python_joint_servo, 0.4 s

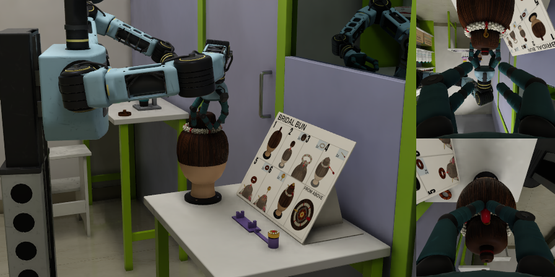R joints 97 16 -88 92 102 -84 -118, 427 49 263, -5 20 -98, -97 -26 0, 1, tips 18 -9 131, 19 8 131, -19 46 133, -19 -46 134. L joints 24 124 -39 127 11 53 -17, 373 236 347, 27 -89 -38, 96 30 0, 36, tips 18 26 131, 19 -26 131, -19 -26 131, -19 26 131. Torso joints 653. Base. Camera 178 -1694 665, 13 96 -25, 99 -14 0
right.servo_j([1.690, 0.274, -1.527, 1.606, 1.784, -1.459, -2.064])
right.gripper.move(0.001)
right.move_thumb(0.018, -0.009, 0.131)
right.move_index(0.019, 0.008, 0.131)
right.move_middle(-0.019, 0.046, 0.133)
right.move_ring(-0.019, -0.046, 0.134)
left.servo_j([0.412, 2.165, -0.679, 2.220, 0.197, 0.927, -0.295])
left.gripper.move(0.036)
left.move_thumb(0.018, 0.026, 0.131)
left.move_index(0.019, -0.026, 0.131)
left.move_middle(-0.019, -0.026, 0.131)
left.move_ring(-0.019, 0.026, 0.131)
torso.move(0.653)
base.move(0.000, 0.000, 0.000)

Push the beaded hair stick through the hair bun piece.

right.servo_j([1.696, 0.443, -1.535, 1.680, 1.803, -1.478, -2.146])
right.gripper.move(0.036)
right.move_thumb(0.018, -0.032, 0.131)
right.move_index(0.019, 0.031, 0.131)
right.move_middle(-0.019, 0.060, 0.133)
right.move_ring(-0.019, -0.060, 0.133)
left.servo_j([0.244, 1.969, -0.645, 2.082, 0.080, 0.887, -0.350])
left.gripper.move(0.061)
left.move_thumb(0.018, 0.038, 0.131)
left.move_index(0.019, -0.038, 0.131)
left.move_middle(-0.019, -0.039, 0.131)
left.move_ring(-0.019, 0.038, 0.131)
torso.move(0.651)
